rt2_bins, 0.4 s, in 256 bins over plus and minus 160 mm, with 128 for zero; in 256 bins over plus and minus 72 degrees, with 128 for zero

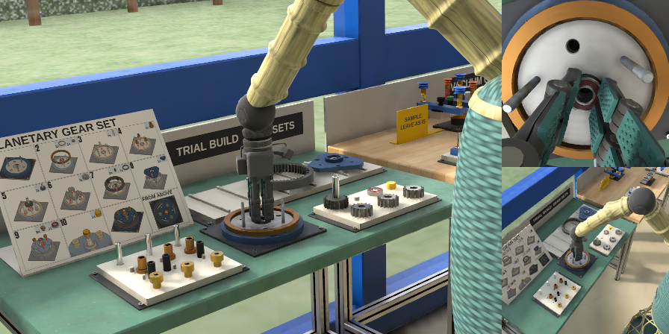R 730 -162 53, 0 -1 -100, -70 71 -1, 21. Camera -224 1076 615, 59 -75 -28, -79 -61 -6

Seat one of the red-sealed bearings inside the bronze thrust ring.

0 128 128 123 128 128 128 206
